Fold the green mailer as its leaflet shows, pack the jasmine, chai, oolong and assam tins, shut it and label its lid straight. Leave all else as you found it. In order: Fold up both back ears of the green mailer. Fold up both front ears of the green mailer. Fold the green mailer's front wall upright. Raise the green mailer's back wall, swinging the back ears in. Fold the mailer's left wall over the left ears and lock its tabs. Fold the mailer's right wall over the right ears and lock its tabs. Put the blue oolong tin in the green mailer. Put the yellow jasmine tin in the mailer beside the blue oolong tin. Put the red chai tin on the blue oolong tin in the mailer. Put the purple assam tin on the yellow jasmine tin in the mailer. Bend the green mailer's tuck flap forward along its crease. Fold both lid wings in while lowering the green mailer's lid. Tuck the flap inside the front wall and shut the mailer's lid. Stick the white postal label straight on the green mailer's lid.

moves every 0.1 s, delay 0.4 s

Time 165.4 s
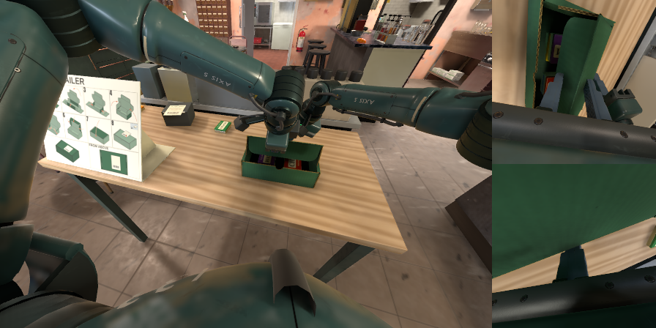C543 R538590379472592528406468512000e587527298 L523571352512582556517443580032e448497314 E511543

R499501499 L497514488484499504500
L498509492488500503500
L499505496494500501500
L500501499
hold
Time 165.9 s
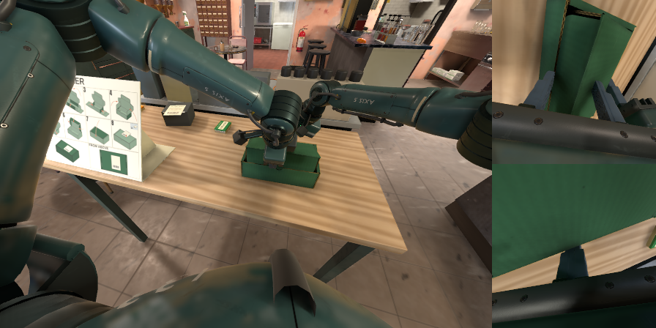C543 R538590379472592528406468512000e587527298 L522578348511585551517448584058e449498315 E511543

L501501500499500500500
L500507499495500501500
L500513498490500502500
L499516498487500503500
R500500500 L499515498487500503500
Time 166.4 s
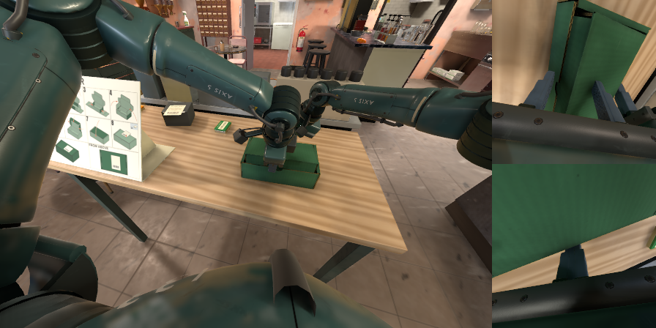C543 R537590379472592528406468512000e587527298 L521580345509591541518458589057e449500317 E511543

L499509498
L500504499497500500500
hold
hold
R502479503 L497484502500500501476
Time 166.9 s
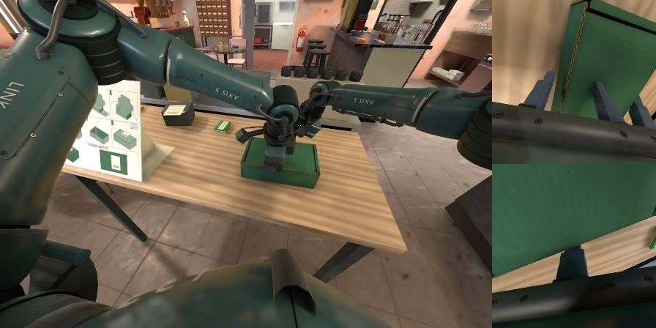C543 R537590379472592528406468512000e587527298 L521586345505597525519475595058e449506320 E511543

R505461504498500501500 L492467506500499501500
R513464494492500504500 L478468517504496502500e484482491
R522483481486499507500 L464485527508494505500
R529494475483499509500 L455496535510493506500
R529495474483499510500 L452499536510492506500
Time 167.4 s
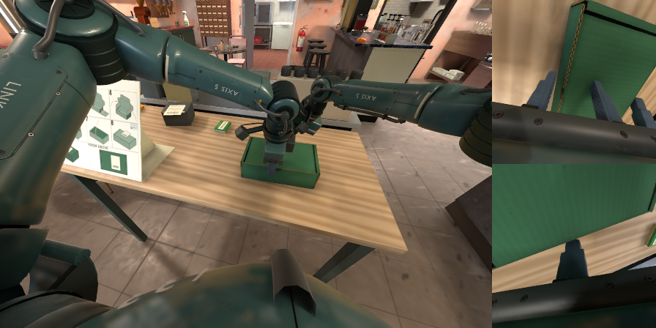C543 R538585380472592528406468512000e587526298 L520582345505597524520475595049e449506319 E511543

R523495479486500508500 L450500537510492506500
R516497485490500505500 L452501536510492507500
R508498492494500503500 L451500537511492507500e479507500
L452500536511492506500e476515503
R500500500 L451501536510492506500e475518503
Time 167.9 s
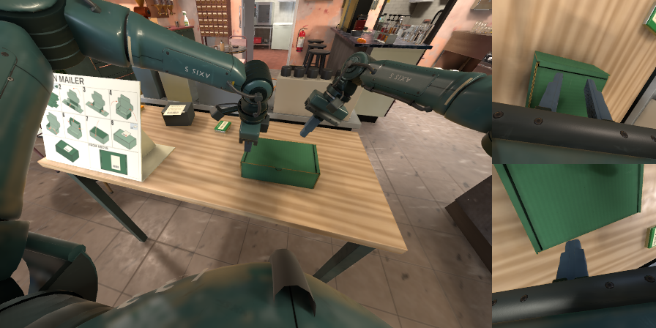C543 R550576370459591504411459520000e593525295 L501575360494592538511463592034e438500316 E511543

L451500536510492506500e476518502
L451499536511493507500e479518502
L451499536511493507500e481519502
L452500535510492506500e484519501
L452500535510492506500e487517501
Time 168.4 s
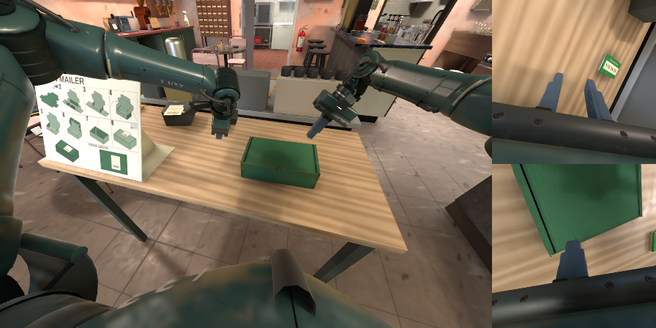C543 R553576367456590498412458523000e594526295 L475575379477583551503448585034e427505316 E511543

L452499535511492506500e488519501
L452499534511493506500e491518502
L452500534511493506500
L452499534510493506500
L452498534510492506500
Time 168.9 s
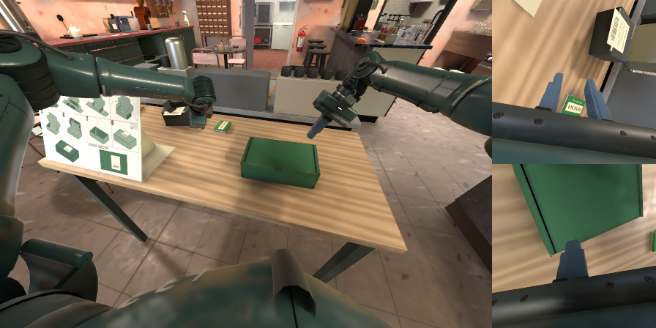C543 R553576367456590498412458523000e594526295 L450575397461569561499433574034e418515317 E511543

L456498532510493506500
L472499520507496504500
L490500508
L500499501
L502500500500500500500
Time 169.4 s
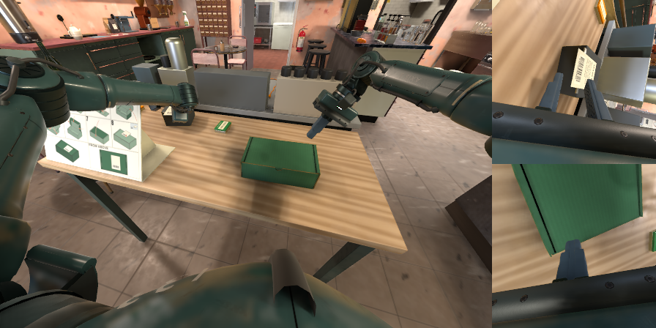C543 R553576367456590498412458523000e594526295 L425575415446552566497421561034e416523319 E511543

L501501501
L501505506
L501510511
L501513514
L500513514
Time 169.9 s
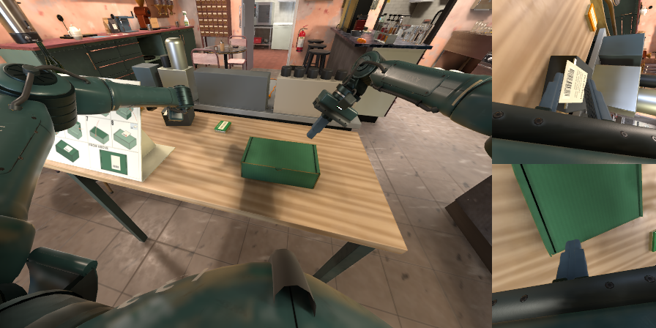C543 R553576367456590498412458523000e594526295 L420574419443548567498418557034e417526320 E511543

L500512514
L500511513500501500500
L500507508
L500503503
hold
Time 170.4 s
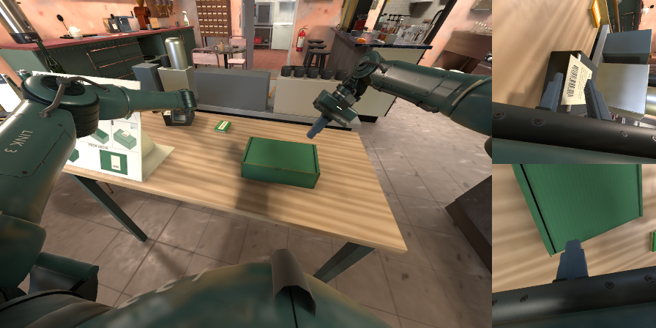C543 R553576367456590498412458523000e594526295 L420580425443548566498418557034e422530322 E511543

hold
L500497500500500500466
L500495500
L500494499
L500494499
L500493499
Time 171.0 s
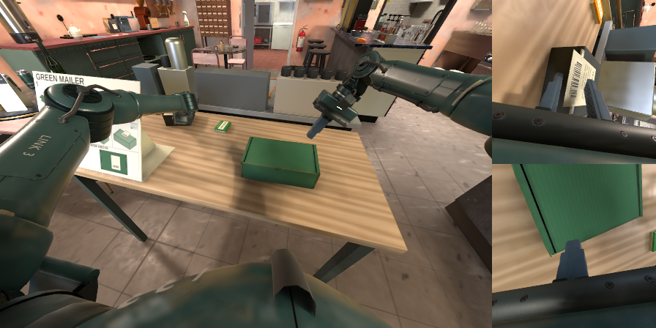C543 R553576367456590498412458523000e594526295 L420582428443548567498418558034e426534324 E511543

L500494499
hold
L500498499
hold
L500500500
